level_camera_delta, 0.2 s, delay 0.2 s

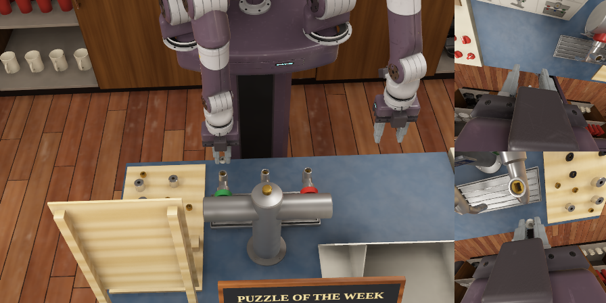R -69 1122 924, 0 100 0, -100 0 0, 18. L 348 1009 884, 0 100 1, -100 0 1, 44. Base. Camera 1326, -4 76 64, 100 5 0

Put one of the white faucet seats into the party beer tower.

R574448473501500501482 L500500499500500500500 B500500500
